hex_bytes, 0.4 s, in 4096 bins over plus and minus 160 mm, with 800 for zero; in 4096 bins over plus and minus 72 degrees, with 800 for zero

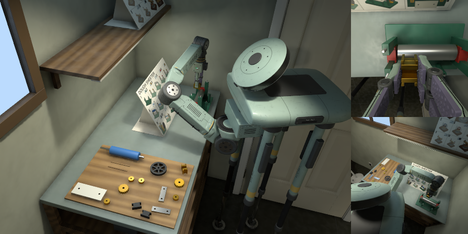R 155 885 1480, 0 100 -1, 31 1 95, 23. Base. Camera 1082, 2 61 79, 100 -3 0

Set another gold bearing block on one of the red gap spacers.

7C4CA483B7F68087F1E5D800800800
